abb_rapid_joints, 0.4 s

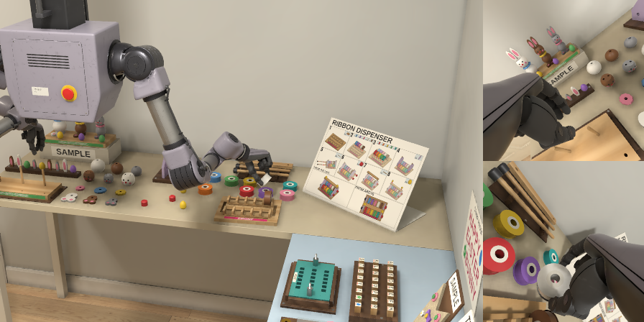R joints -10 22 91 -28 -51 35, 426 -517 892, -1 -48 -88, 93 -33 17, 31, tips 14 15 124, 23 76 126, 5 44 63, -12 42 56, -28 40 51. L joints -33 25 138 9 -67 20, 313 323 975, 0 0 -100, -100 0 0, 20, tips 15 -30 125, 22 -65 126, 5 -64 125, -11 -40 67, -27 -37 59. Torso joints 577. Base. Camera -1583 -865 1849, 90 19 -40, 21 -98 0
T_ROB_R: MoveAbsJ [-9.6,21.6,90.9,-28.0,-51.0,35.0], vmax, fine, tool0;
T_ROB_R: g_MoveTo 30.6;
T_ROB_R: Set_thumb [14.0,14.5,124.2];
T_ROB_R: Set_index [23.1,75.8,125.5];
T_ROB_R: Set_middle [5.0,44.5,62.8];
T_ROB_R: Set_ring [-11.7,41.9,56.2];
T_ROB_R: Set_little [-27.7,40.0,51.1];
T_ROB_L: MoveAbsJ [-33.0,24.9,138.2,9.1,-66.7,20.0], vmax, fine, tool0;
T_ROB_L: g_MoveTo 20.0;
T_ROB_L: Set_thumb [15.2,-29.5,124.6];
T_ROB_L: Set_index [22.0,-64.6,125.6];
T_ROB_L: Set_middle [5.0,-64.4,125.2];
T_ROB_L: Set_ring [-11.3,-39.9,66.5];
T_ROB_L: Set_little [-27.0,-37.4,59.4];
Set_torso [577.4];
Set_base [0.0,0.0,0.0];

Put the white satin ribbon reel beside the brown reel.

T_ROB_R: MoveAbsJ [-15.8,20.5,94.6,-39.0,-49.2,27.5], vmax, fine, tool0;
T_ROB_R: g_MoveTo 15.0;
T_ROB_R: Set_thumb [19.9,49.0,115.0];
T_ROB_R: Set_index [20.1,42.1,114.4];
T_ROB_R: Set_middle [5.0,44.0,63.1];
T_ROB_R: Set_ring [-11.6,42.0,56.1];
T_ROB_R: Set_little [-27.5,40.1,51.0];
T_ROB_L: MoveAbsJ [-33.0,25.0,138.2,9.0,-66.7,20.0], vmax, fine, tool0;
T_ROB_L: g_MoveTo 20.2;
T_ROB_L: Set_thumb [15.3,-29.4,124.6];
T_ROB_L: Set_index [22.1,-64.0,125.8];
T_ROB_L: Set_middle [5.0,-64.0,125.4];
T_ROB_L: Set_ring [-11.3,-40.7,66.1];
T_ROB_L: Set_little [-26.7,-37.5,59.3];
Set_base [-0.1,-0.1,0.0];
